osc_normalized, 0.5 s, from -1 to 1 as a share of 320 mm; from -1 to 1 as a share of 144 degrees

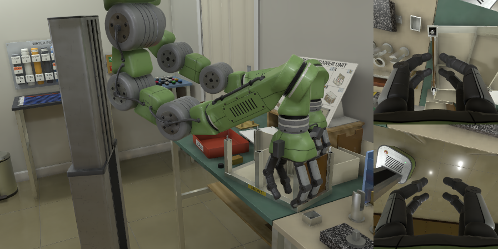R 407 -454 235, 0 0 -100, 54 -84 0, 29, tips 18 -23 147, 18 23 147, -18 23 147, -18 -23 146. L 582 -113 172, 2 -1 -100, -52 85 -2, 14, tips 19 14 146, 18 -16 146, -18 -15 146, -18 14 146. Base. Camera 175 -1113 621, 2 95 -30, 100 -4 -6

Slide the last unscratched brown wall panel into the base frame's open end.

[0.000, 0.001, 0.000, 0.000, 0.000, 0.000, 0.53, 0.000, 0.000, 0.000, 0.000, 0.000, 0.000, 0.000, 0.000, 0.000, 0.000, 0.000, 0.000, -0.056, 0.324, 0.048, 0.001, 0.001, -0.043, 0.72, 0.000, 0.004, 0.003, 0.000, 0.003, 0.001, 0.000, 0.000, 0.000, 0.000, 0.000, 0.000, 0.000, 0.000, 0.000]
